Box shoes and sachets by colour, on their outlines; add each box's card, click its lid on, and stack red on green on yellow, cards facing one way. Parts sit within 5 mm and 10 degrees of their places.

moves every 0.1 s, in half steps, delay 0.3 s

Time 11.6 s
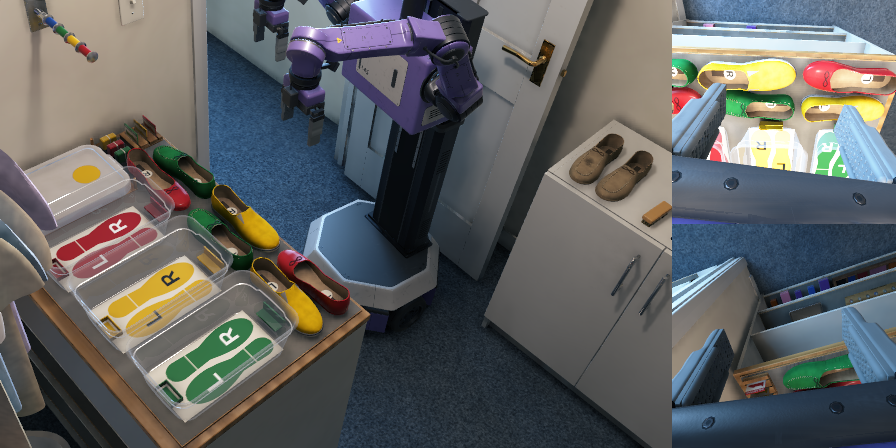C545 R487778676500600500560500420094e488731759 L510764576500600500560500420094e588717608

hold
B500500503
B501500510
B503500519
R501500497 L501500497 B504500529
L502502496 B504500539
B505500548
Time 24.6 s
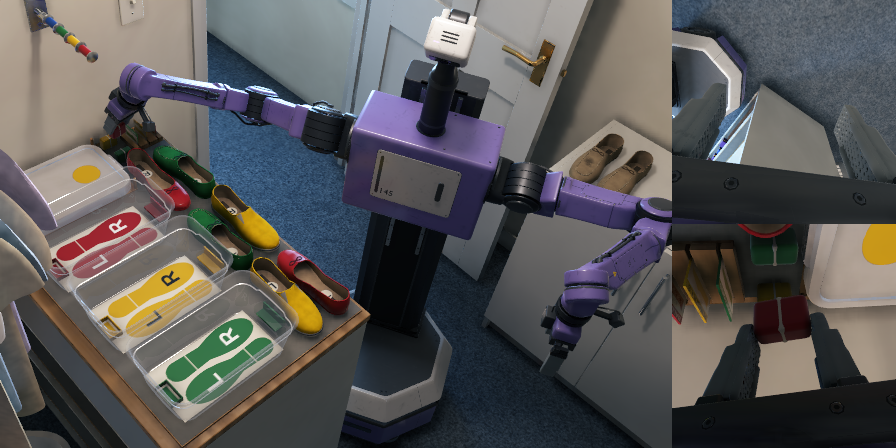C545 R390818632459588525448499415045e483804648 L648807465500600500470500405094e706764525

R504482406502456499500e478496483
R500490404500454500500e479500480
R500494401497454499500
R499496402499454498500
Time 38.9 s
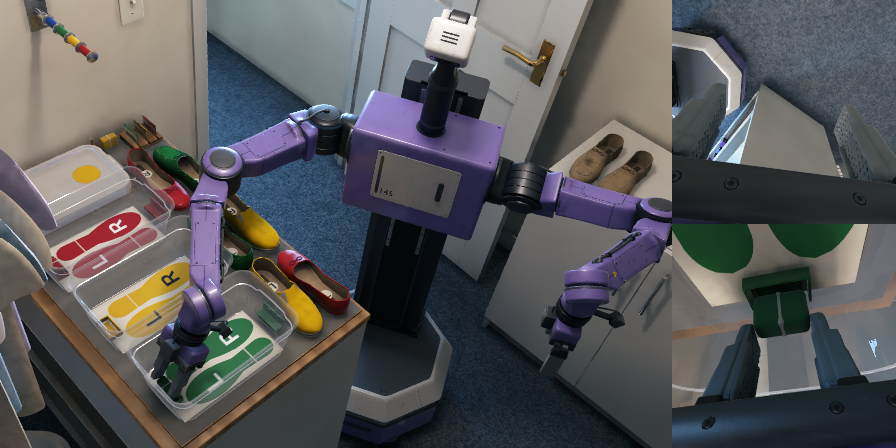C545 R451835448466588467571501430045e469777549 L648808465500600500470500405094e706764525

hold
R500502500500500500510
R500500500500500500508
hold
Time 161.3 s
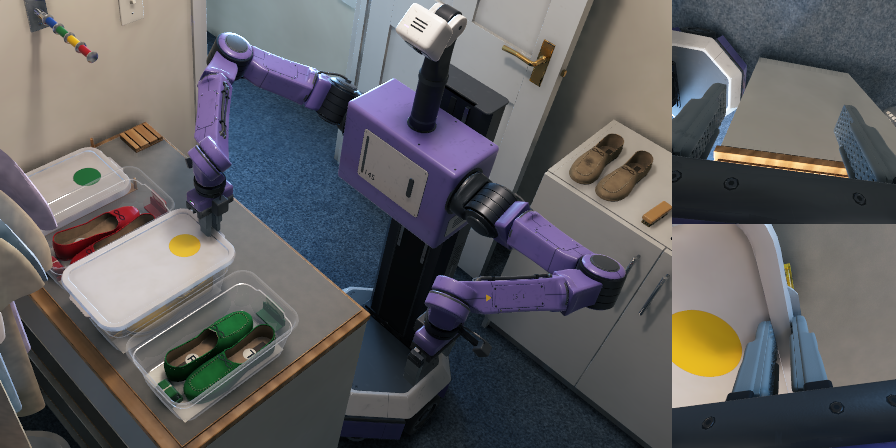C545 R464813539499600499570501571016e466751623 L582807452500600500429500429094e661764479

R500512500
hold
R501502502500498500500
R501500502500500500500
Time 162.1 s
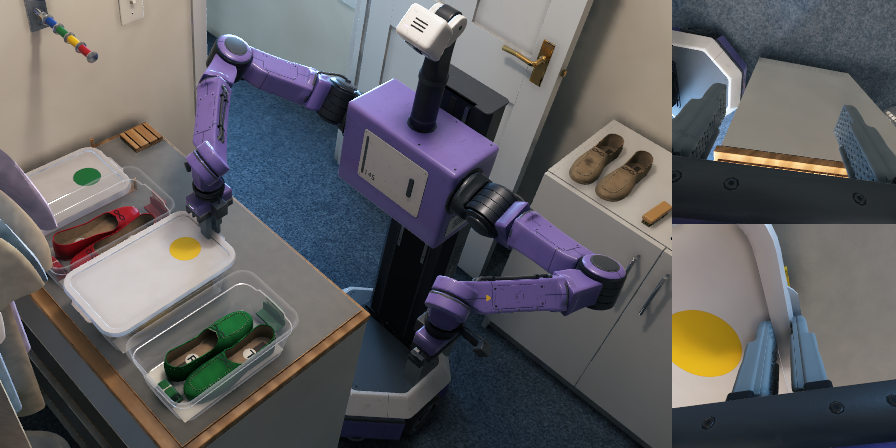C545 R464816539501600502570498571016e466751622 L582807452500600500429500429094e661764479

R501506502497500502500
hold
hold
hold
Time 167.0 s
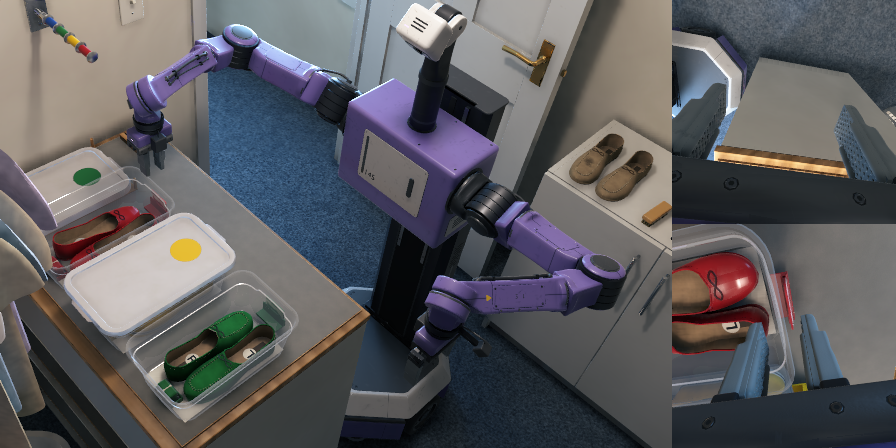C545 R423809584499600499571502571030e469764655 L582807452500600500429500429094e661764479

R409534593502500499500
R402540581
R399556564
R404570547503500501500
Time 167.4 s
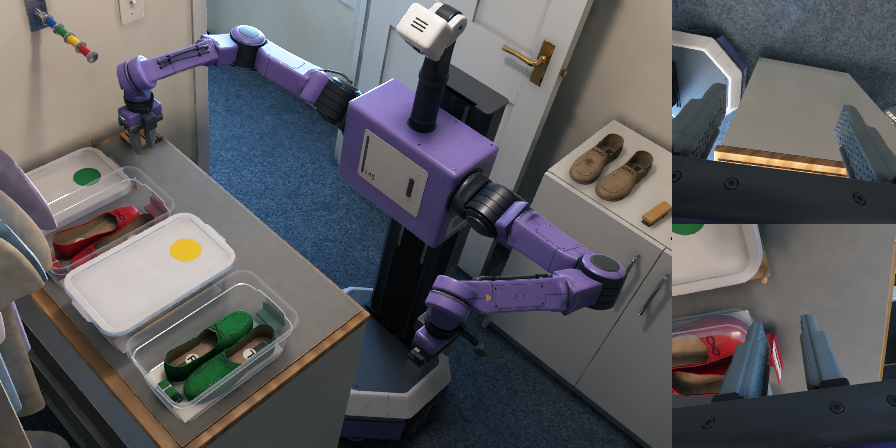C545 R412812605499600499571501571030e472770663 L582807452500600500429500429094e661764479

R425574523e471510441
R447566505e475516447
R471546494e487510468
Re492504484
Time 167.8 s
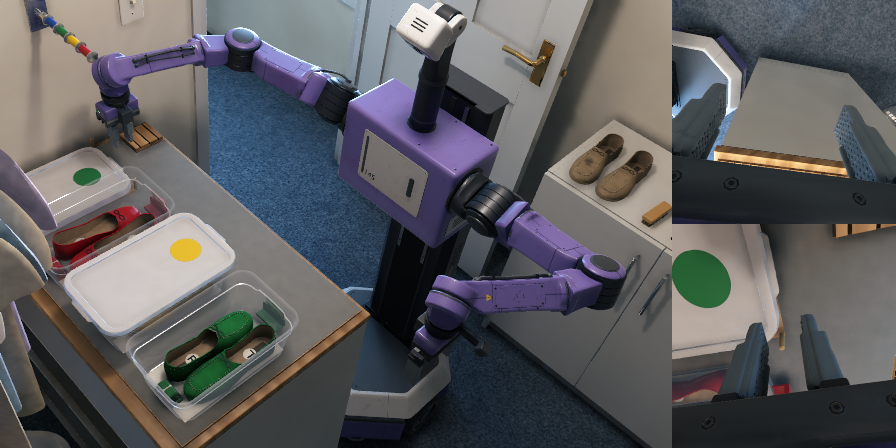C545 R395821617501600499571500571030e469768657 L582807452500600500429500429094e661764479

hold
hold
hold
R496518505
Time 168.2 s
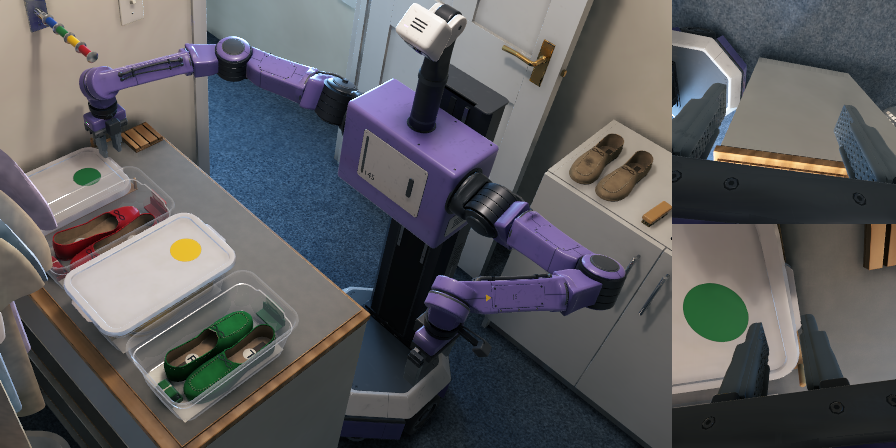C545 R388830618501600500571500571030e465770649 L582807452500600500429500429094e661764479

R494536506
R494548509
R494550506
R498546504
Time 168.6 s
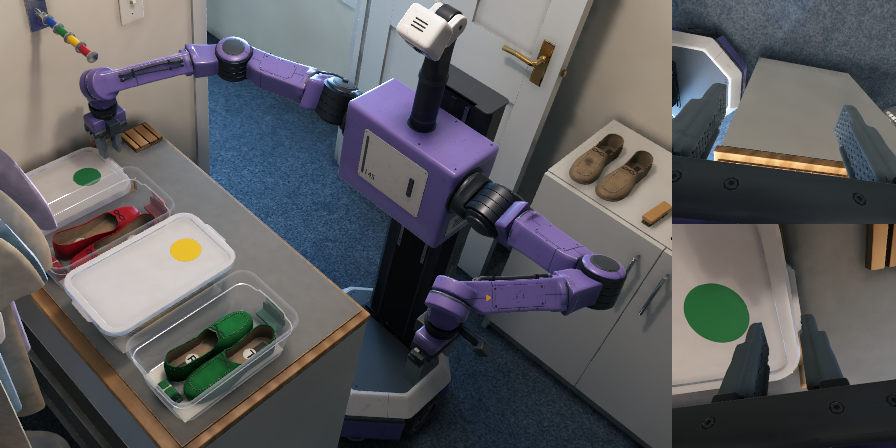C545 R388831618500600500570500571030e465771649 L582807452500600500429500429094e661764479

R498540501
R500526500
R500512500498500501470
hold
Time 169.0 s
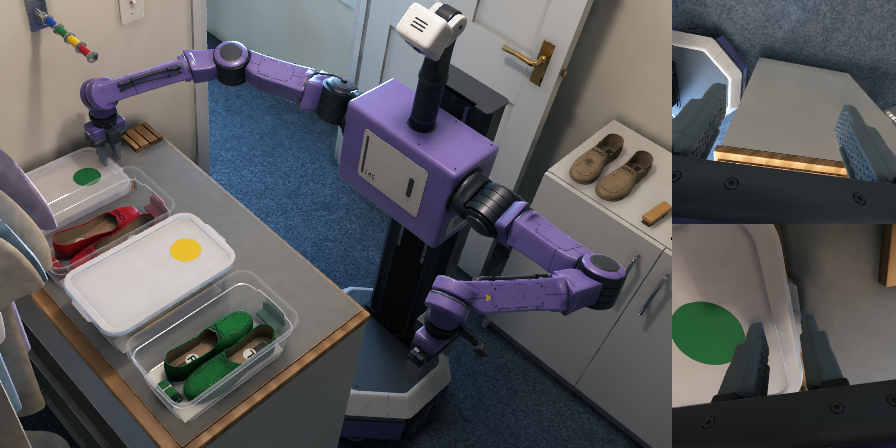C545 R387840619500600500571500571030e465773648 L582807452500600500429500429094e661764479

hold
R500502500
hold
hold
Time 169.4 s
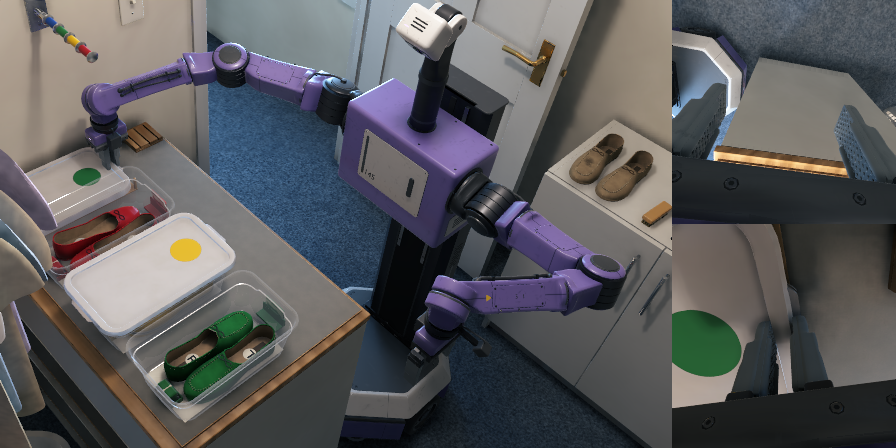C545 R387843619500600500570500571016e465774648 L582807452500600500429500429094e661764479

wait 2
R500492500
R502478499499500503500
R502456499
R502434499
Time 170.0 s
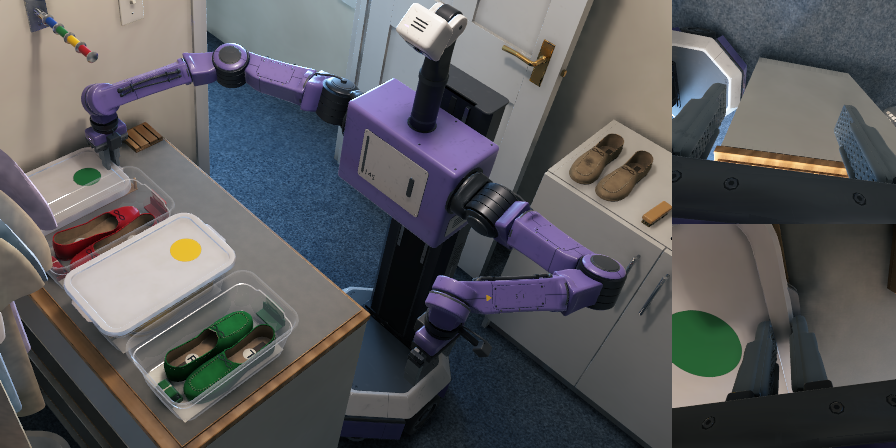C545 R387843619500600500571500571016e464774647 L582807452500600500429500429094e661764479

R506416506498500501500
R512404512
R519394519
R526390519
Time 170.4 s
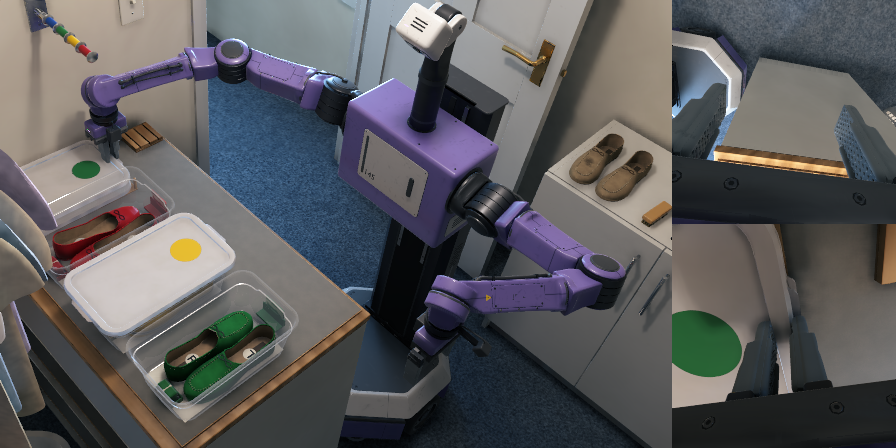C545 R387835619499600500571501571016e465772649 L582807452500600500429500429094e661764479

R539400499
R555420475
R574452441
R585480417
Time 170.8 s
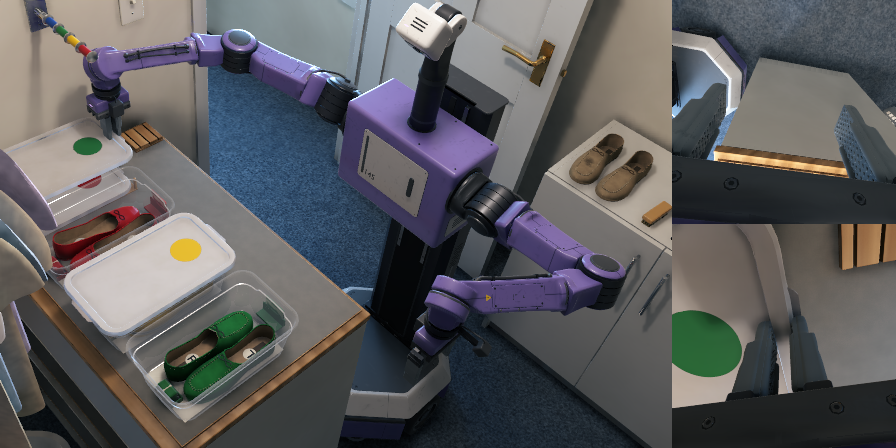C545 R391816622499600499571501571016e468768654 L582807452500600500429500429094e661764479

R592496401e507512515
R593502396
R595504395
R595502395
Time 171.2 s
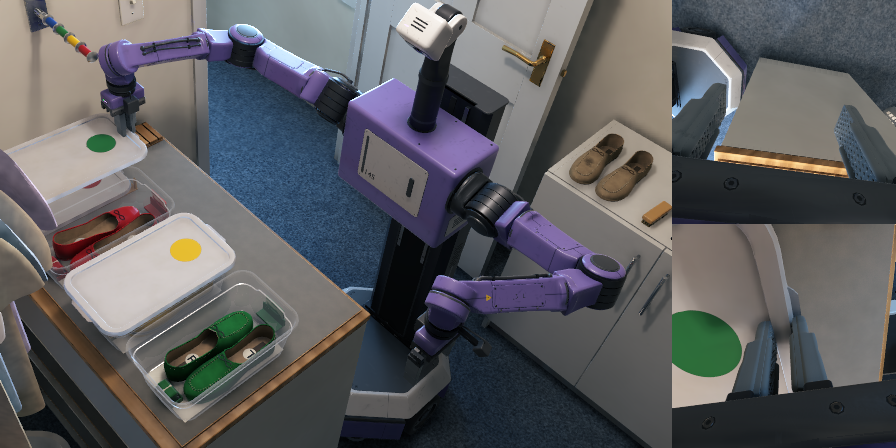C545 R403808611498600500571501571016e471767660 L582807452500600500429500429094e661764479

R596502396
R596502396
R595502395
R595502395
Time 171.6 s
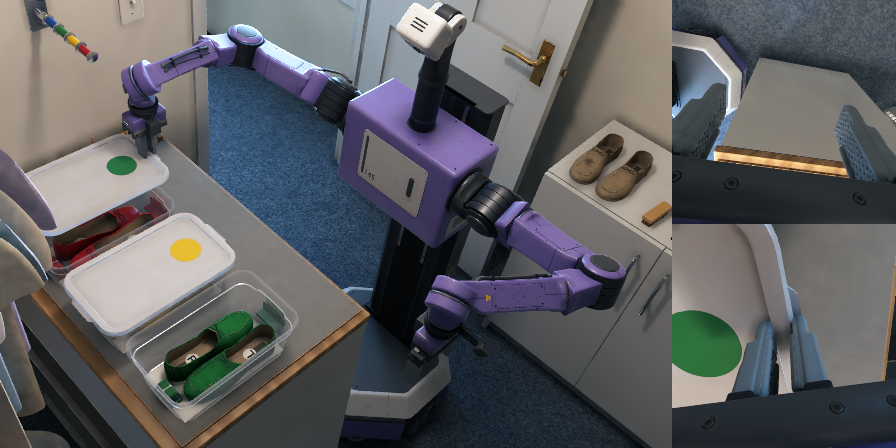C545 R420809593499600500571501571016e471767660 L582807452500600500429500429094e661763479

R596502396
R596502396e485470437
R596502396498498501500
R595504395
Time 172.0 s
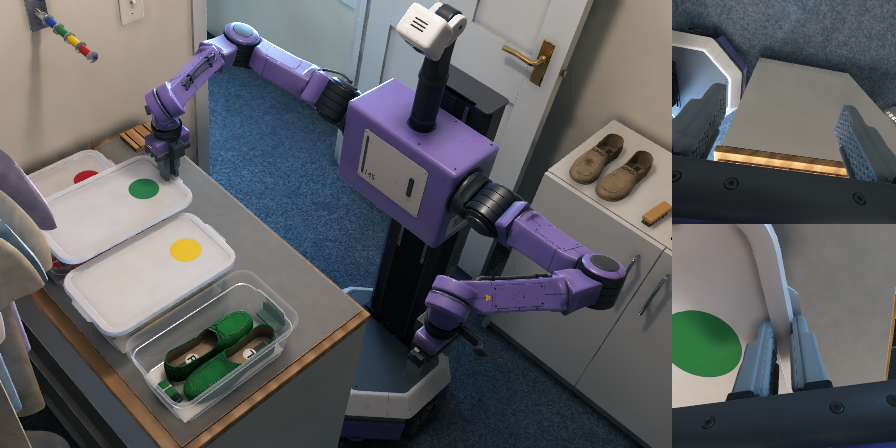C545 R436809575499600500571501571016e469762653 L582807452500600500429500429094e661764479

R595502395
R596502396e497466408
R594502398e502470405
R594504398e508474401
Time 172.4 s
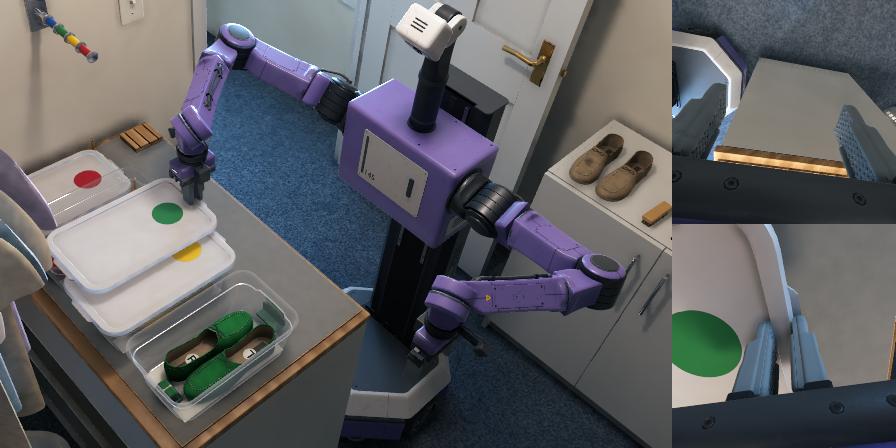C545 R453809556498600500570501571016e466756641 L582807452500600500429500429094e661764479

R591504400e513476398
R588506402e518482400
R583508407e523486404
R581510410e529492405
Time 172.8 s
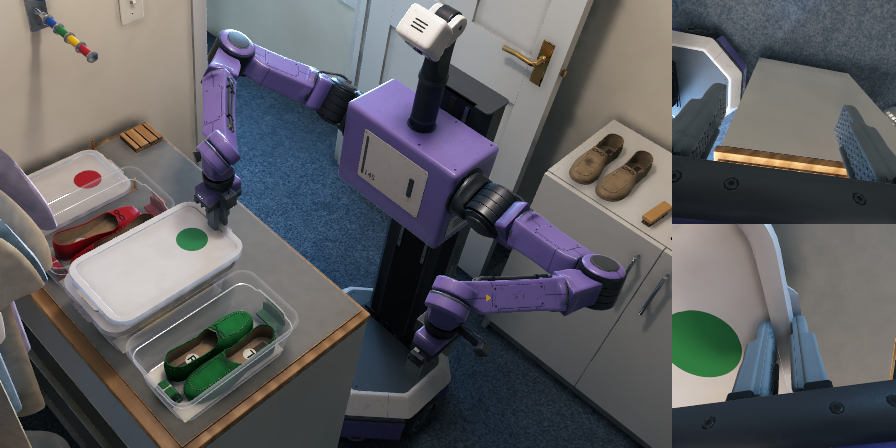C545 R470809538498600500570501571016e466749624 L582807452500600500429500429094e661764479

R578512412e532496407
R577512415497500499500e536500410
R575512416e542502411
R574512417e545506413
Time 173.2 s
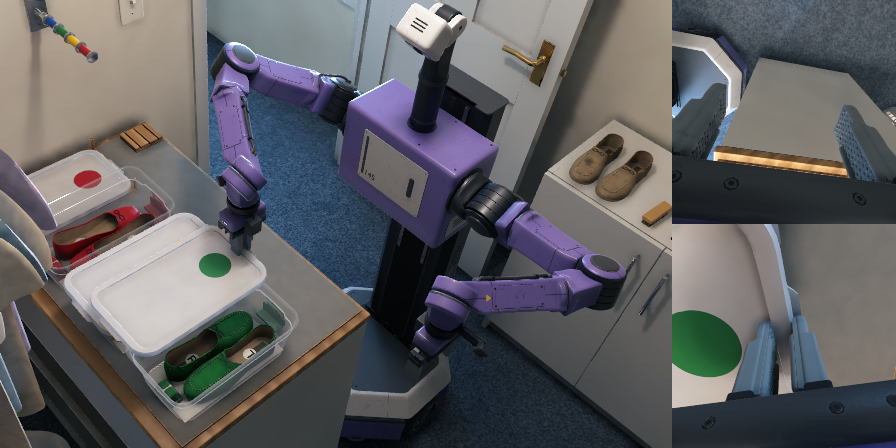C545 R484811522498600500570501571016e470746606 L582807452500600500429500429094e661764479

R566512424e545510421
R556510435e540510435
R538506458
hold
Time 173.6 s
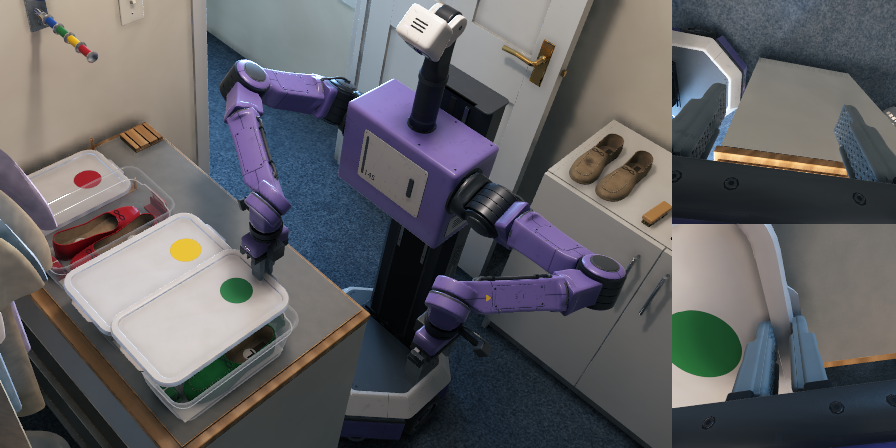C545 R497813507499600500570501571016e478746590 L582807452500600500429500429094e661764479

hold
hold
hold
R497502499502500496500
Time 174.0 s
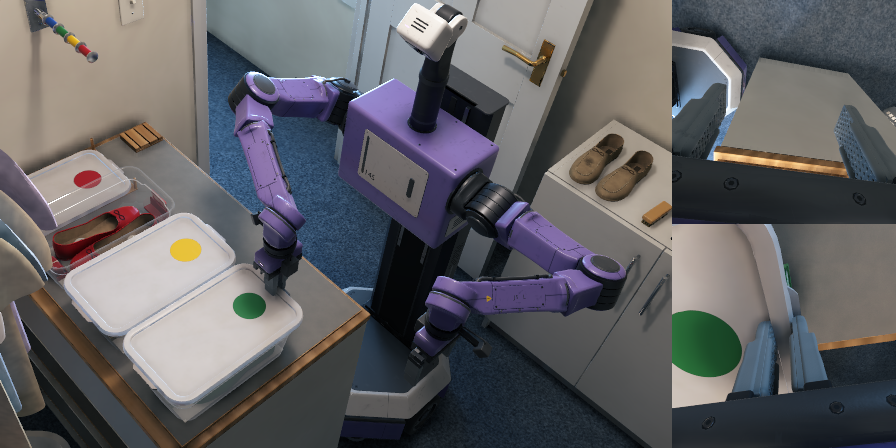C545 R503814500499600500570501571016e483748581 L582807452500600500429500429094e661764479

R496506500504500495500
R496510500504502495500
R498510501502500496500
R498506501
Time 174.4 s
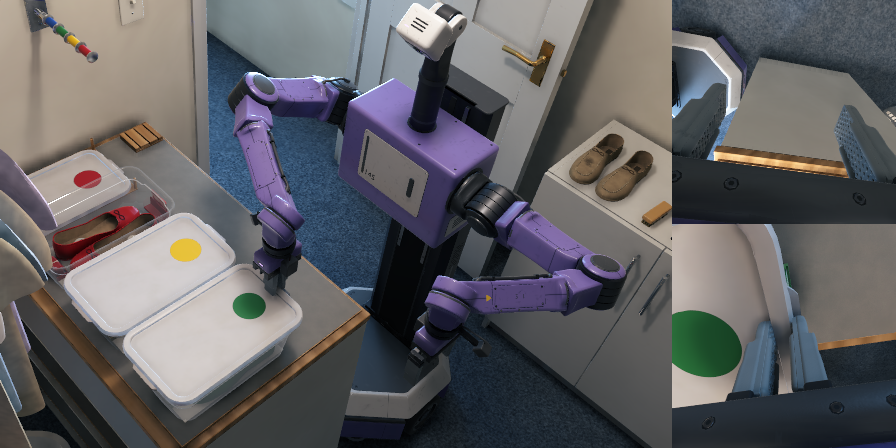C545 R503814500500600500570500571016e483748581 L582807452500600500429500429094e661764479

R500502500500498500500
R500500500500500500500
R501500502500502500500
R501502502498502501500
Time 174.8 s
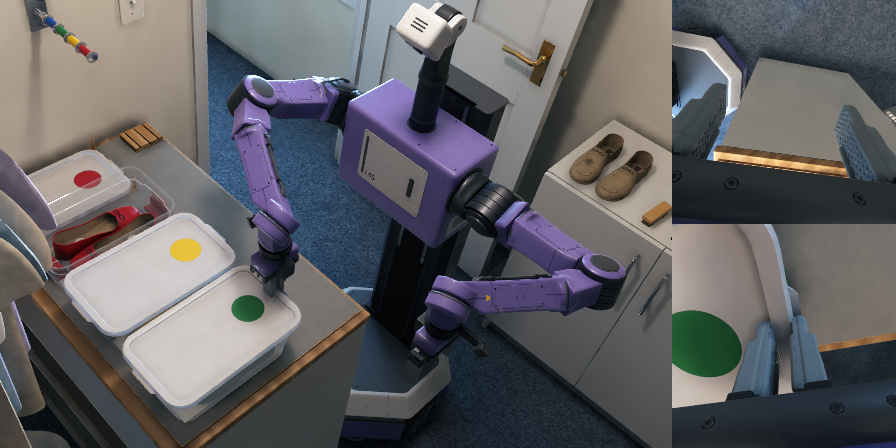C545 R503816500503600502570497571016e483750580 L582807452500600500429500429094e661764479

R502506503
R502508503498500504500
hold
R501504502
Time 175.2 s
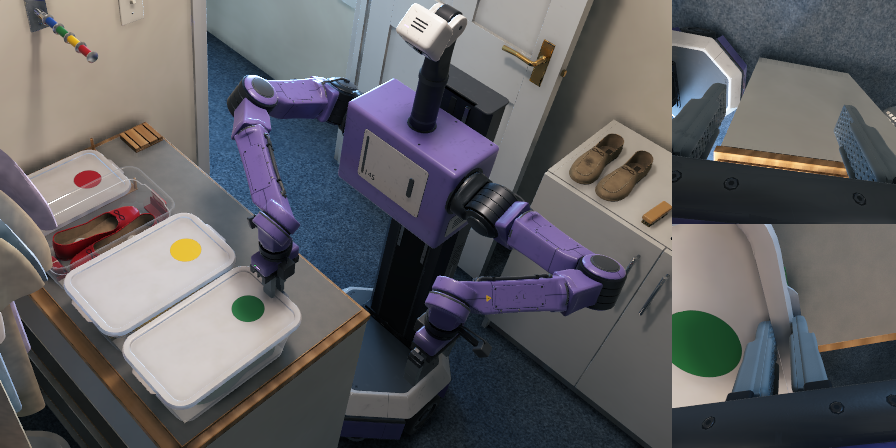C545 R503816500502600502570497571016e483749580 L582807452500600500429500429094e661764479

hold
hold
R501500502500500500500
hold
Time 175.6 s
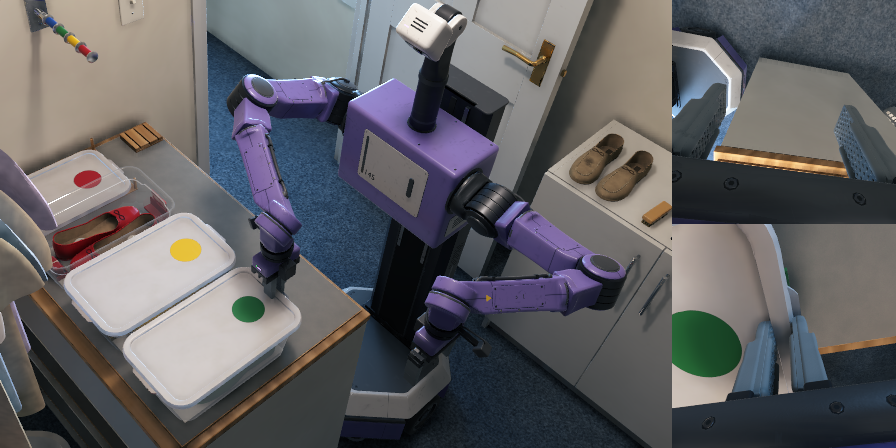C545 R503817500501600501570499571016e483749581 L582807452500600500429500429094e661764479

hold
hold
R500500500500500500510
hold
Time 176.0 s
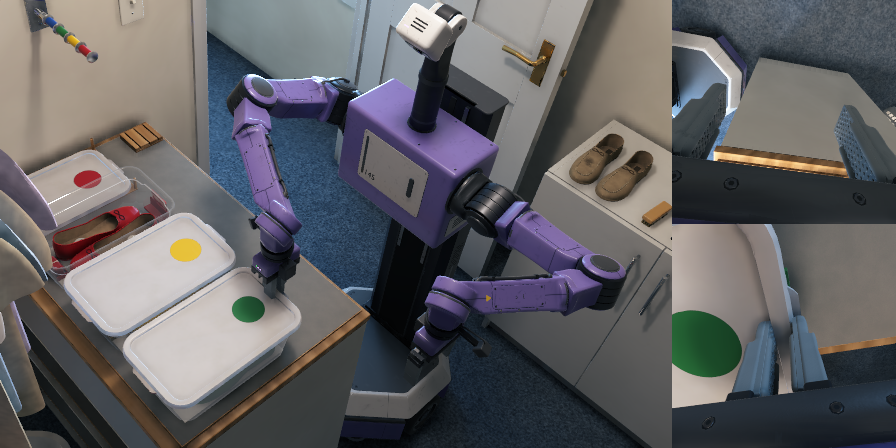C545 R503817501501600500570499571016e483749581 L582807452500600500429500429094e661764479

R500498500
hold
R500496500
R495484496
R488472488497500502474
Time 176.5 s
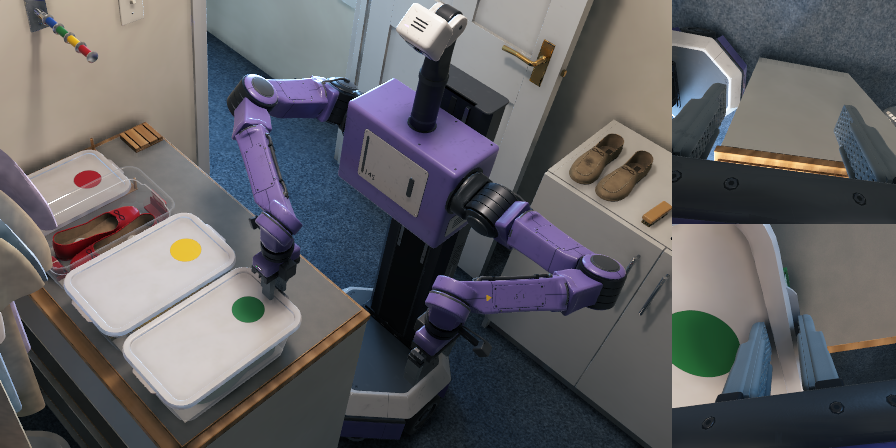C545 R503817501501600500570499571026e483749581 L582807452500600500429500429094e661764479

R467472462489500505500e505504492
R446480432483500506500e508520479
R427488408477500509500e513532468
R418490400476500510500e519536462
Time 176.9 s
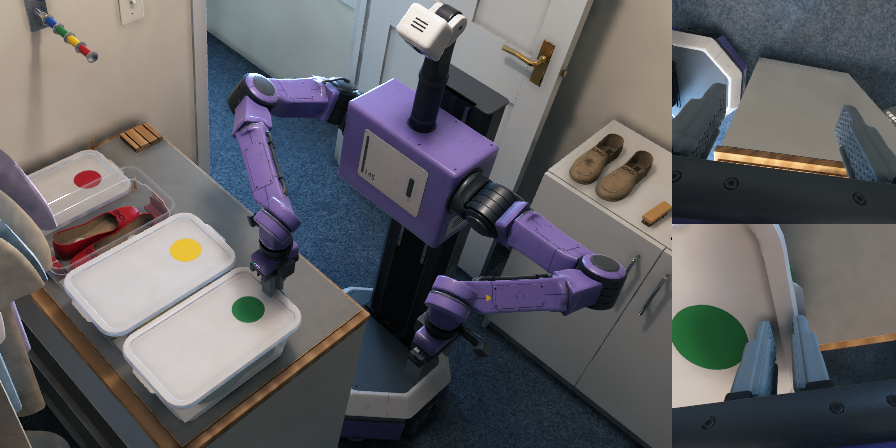C545 R502814499500600499570501571002e483748581 L582807452500600500429500429094e661764479

R415496400474500511500
R414502402471500511500
R428516420476500510500
R445526440482500509500
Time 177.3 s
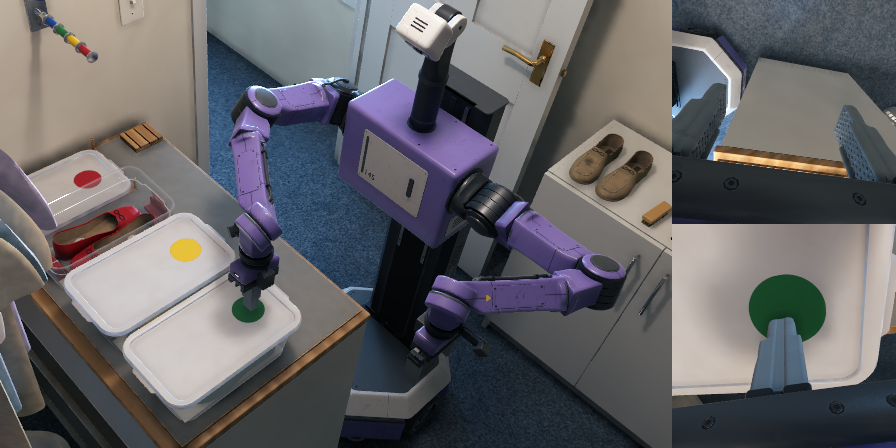C545 R489812483495599487570513570000e485753576 L582807452500600500429500429094e661764479

R467530466
R485526483
R495522496
R500520500
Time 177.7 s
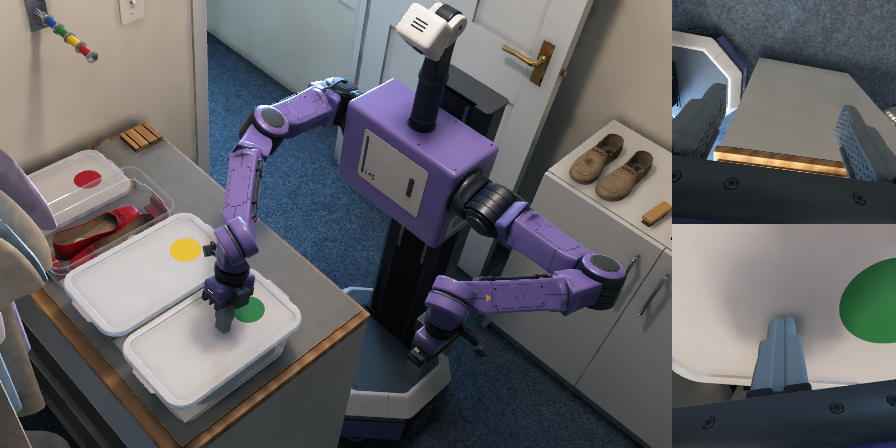C545 R477815470490596474569525568000e490760568 L582807452500600500429500429094e661764479

R500524500
R500530500
R500536500
R500542500501500497500
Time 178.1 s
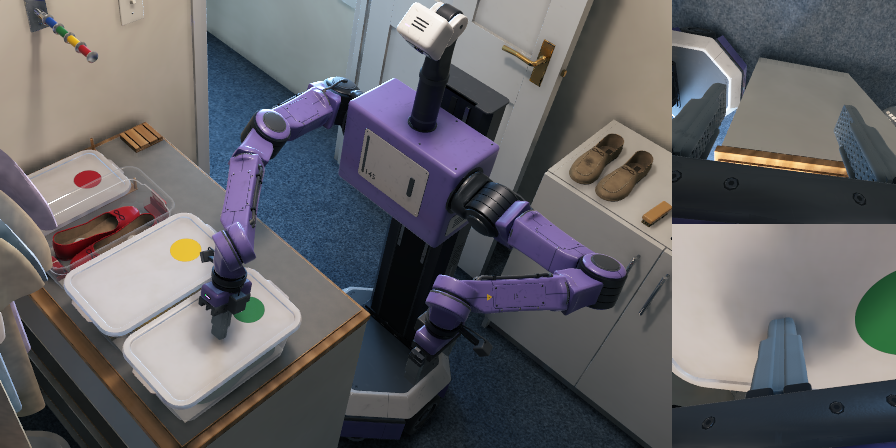C545 R476817469489596472569527567000e491762567 L582807453500600500429500429094e661764479

hold
hold
hold
R500512500502500496500e495508503
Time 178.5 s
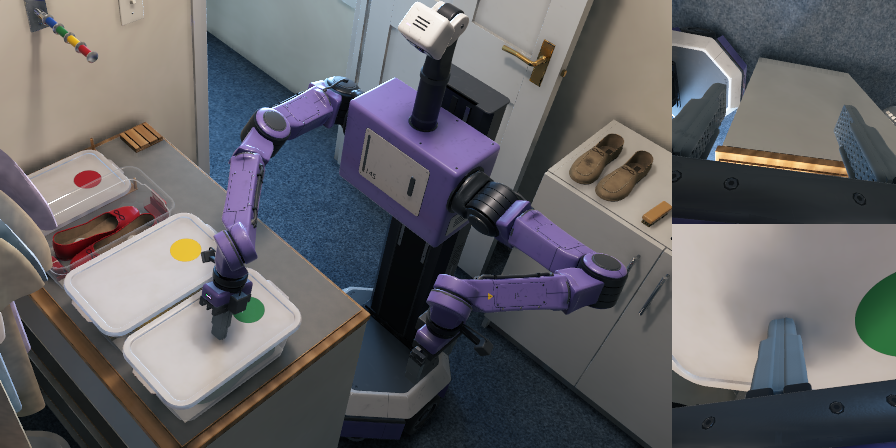C545 R476817469488595471569529567000e491762568 L583807453500600500429500429094e661764479

R499484506502500499500e492492510
R493456530e472468534
R482434563502500499530e452448563
R468444597503500498500e432450588
R456472619505500497500
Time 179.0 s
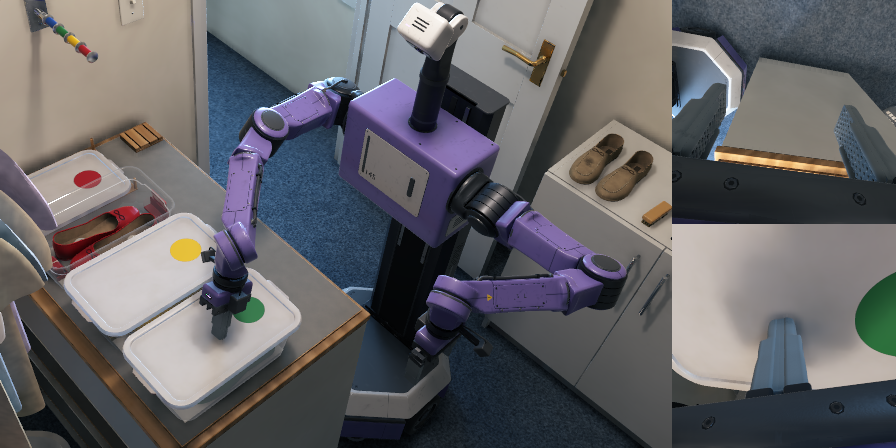C545 R476817469488595472569529567000e490762568 L582808452500600500429500429094e661764479

R446494627507500496500
R442502627507500496500
R445502628510500496500e448492614
R446502630510500496500
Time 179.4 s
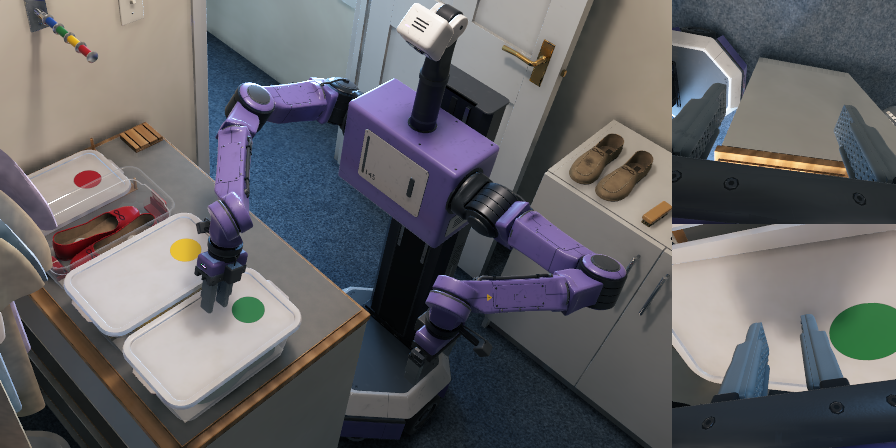C545 R471808484488595473569528567030e479754582 L582807453500600500429500430094e661764479

R446500630
R444502631507500496500
R444502631507500496500e478514610
R445502628510500496500e486520607
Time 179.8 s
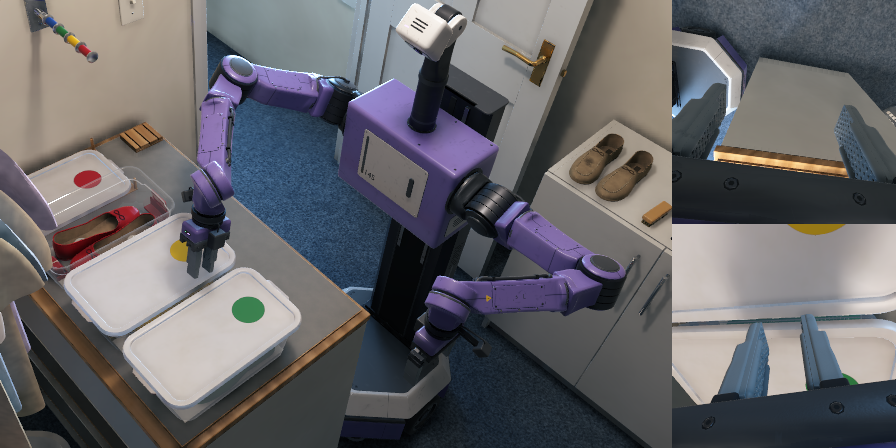C545 R461808506490597476569524568030e469751603 L582807452500600500429500429094e661764479

R445504628510500496500e492524606
R445502628510500496500e499524602
R446502630508500498500e504528598
R444502631508500498500
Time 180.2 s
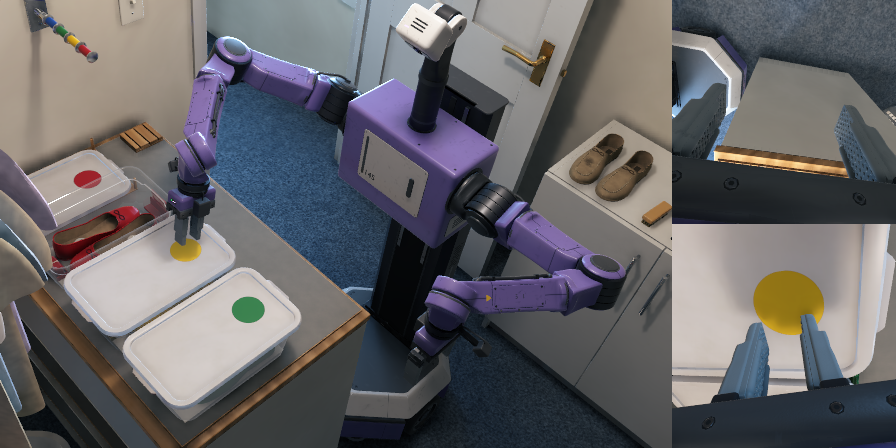C545 R451808529492598480570520569030e465753623 L582807452500600500429500429094e661764479

R444502631508500498500
R443502629508500498500
R445502628508500498500
R445502628510500496500
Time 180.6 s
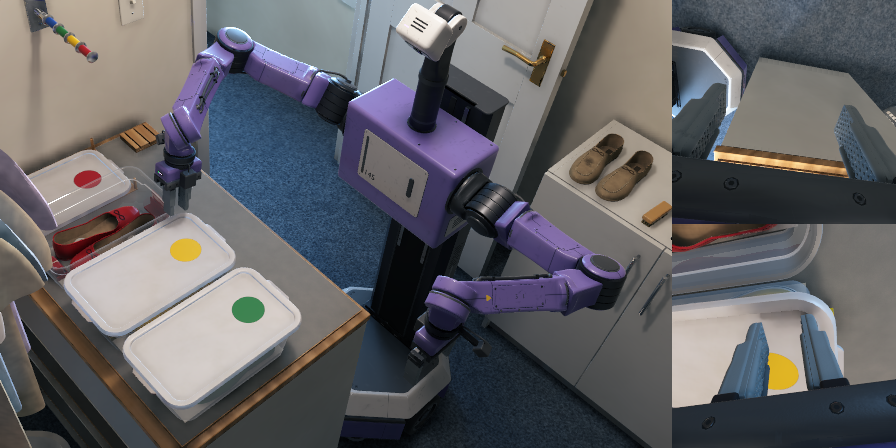C545 R441808551493598484570517570030e466758642 L582807452500600500429500429094e661764479

R445502628
R441504625508500498500
R434510622508500498500
R427516618510500496500
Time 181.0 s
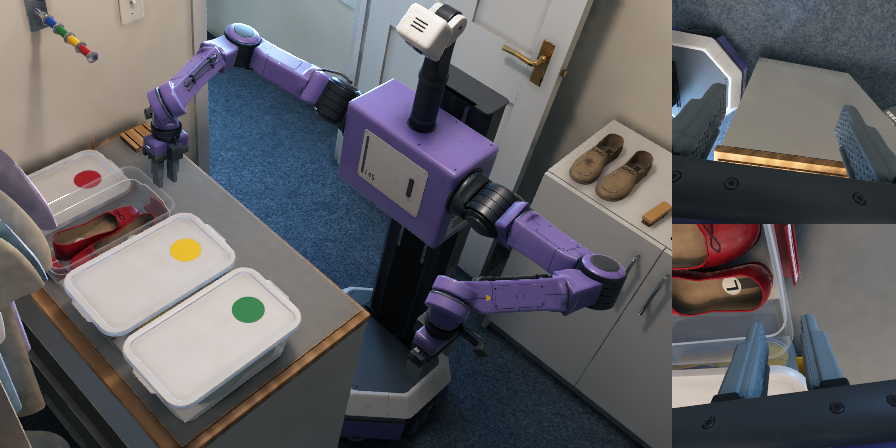C545 R431809574495599488570513570030e469764656 L582807452500600500429500429094e661764479

R418526611
R412534601508500498500
R404540592508500498500
R399546581508500498500
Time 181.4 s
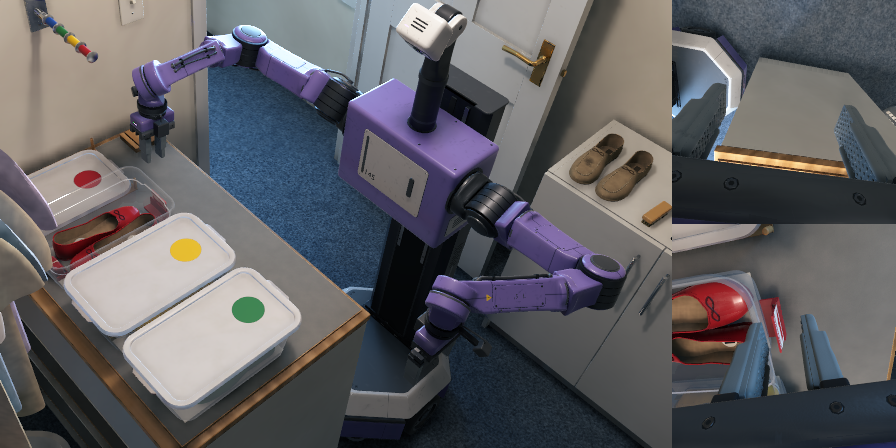C545 R420810596496600491570509571030e473770665 L582807452500600500429500429094e661764479

R400562566508500498500e472492451
R407576548509500499500
R426580524
R447570505506500501500
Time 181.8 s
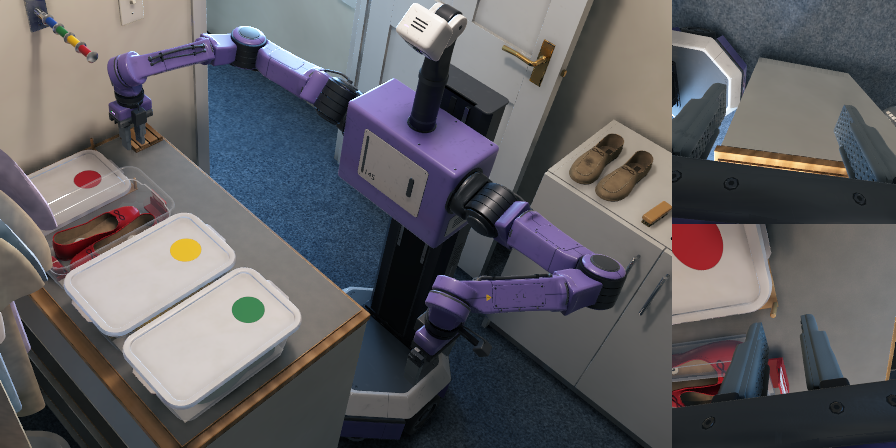C545 R404817612499600495570504571030e472770663 L582807452500600500429500429094e661764479

R470546497
hold
hold
hold
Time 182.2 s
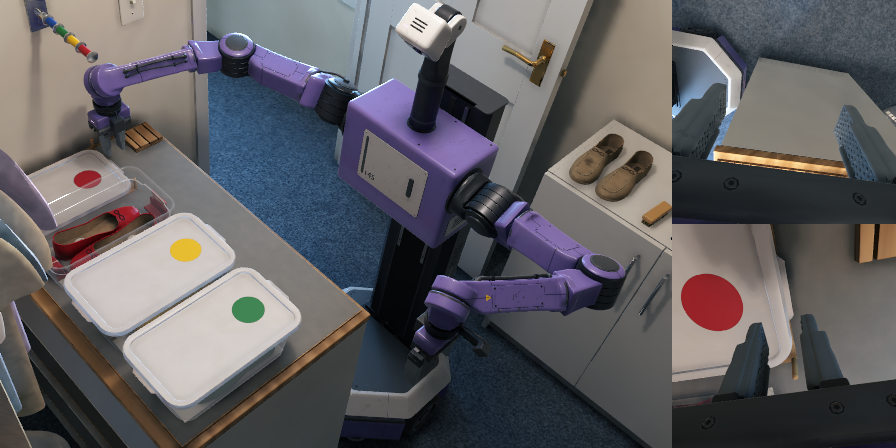C545 R390830618501600499570500571030e466770652 L582807452500600500429500429094e661764479

hold
R496518505
R493536507
R494548509
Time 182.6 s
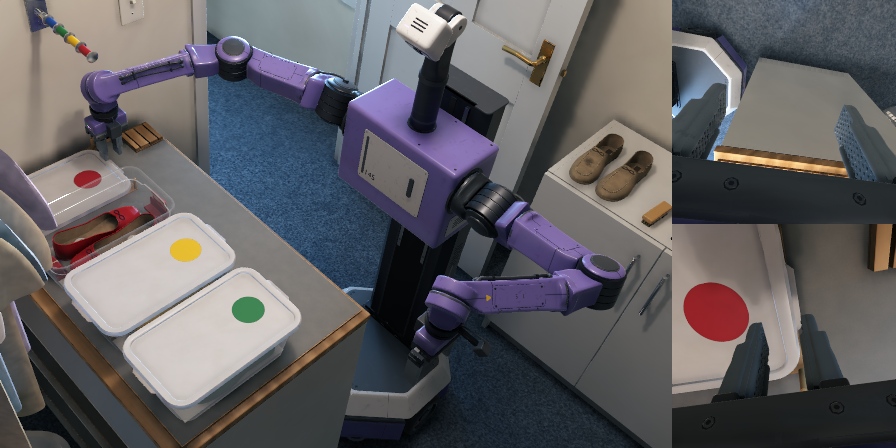C545 R388833618500600500570500571030e466770649 L582807452500600500429500429094e661764479

R494550506
R498548504
R498540501
R500526500
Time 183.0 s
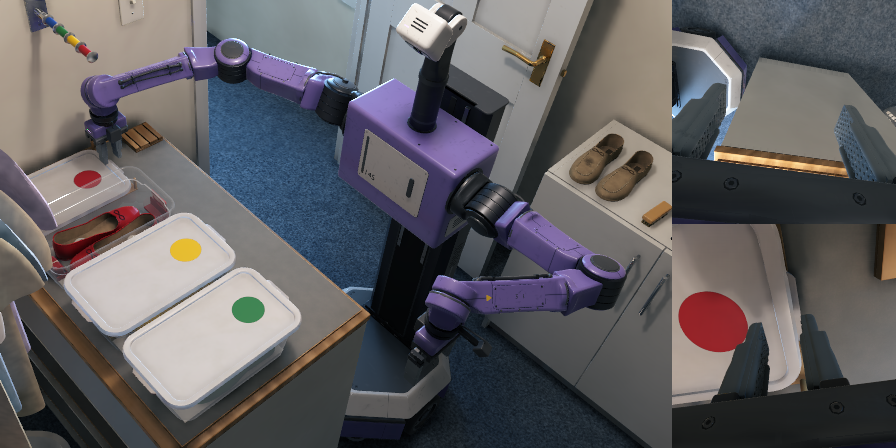C545 R387838619500600500570500571030e465772648 L582807452500600500429500429094e661764479

R500512500500500500470
R500504500
hold
R500502500
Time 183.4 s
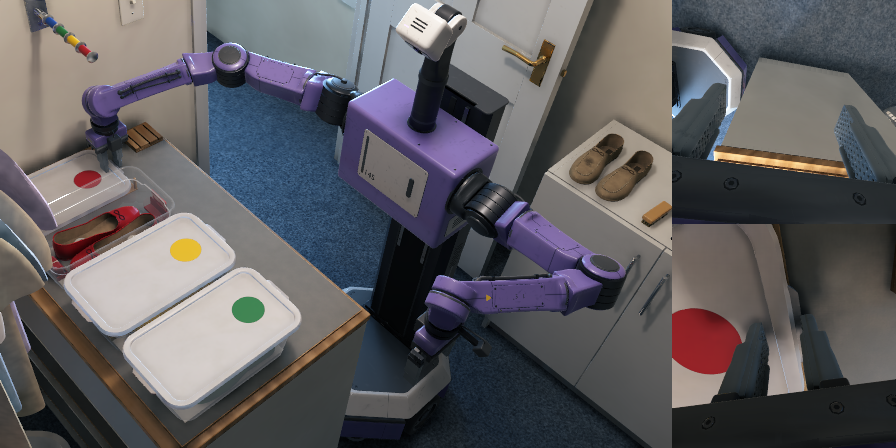C545 R387845619500600500570500571030e464774647 L582807452500600500429500429094e661764479

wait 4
R500492500
R502480499498500501500
R502456499
R503436501497500502500
